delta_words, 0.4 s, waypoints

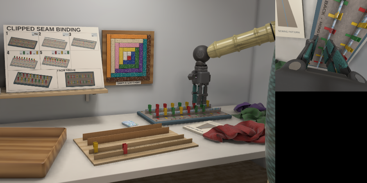R 316 318 1473, 0 100 1, -37 -1 93, 28. Base. Camera 1200, 0 19 98, 100 -2 0

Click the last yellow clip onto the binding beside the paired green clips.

R left 106 near 111 ccw 1 B500500500
